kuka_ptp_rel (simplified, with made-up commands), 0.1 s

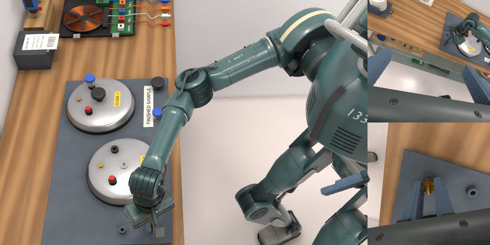R joints 76 8 -77 57 -107 91 -50, 569 -45 47, -1 1 -100, 99 11 -1, 17. L joints 17 105 36 126 -60 74 35, 346 261 434, 66 -34 -67, -32 -93 17, 110. Torso joints 329. Base. Camera 710 434 1123, -26 -55 -80, -90 43 0

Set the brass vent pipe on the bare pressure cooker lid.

R: PTP_REL {A1 1.35, A2 2.52, A3 0.53, A4 2.50, A5 1.20, A6 1.61, A7 -3.59}
R: GRIP(7.6)
L: PTP_REL {A1 -0.02, A2 0.05, A3 0.02, A4 0.00, A5 0.02, A6 -0.03, A7 0.02}
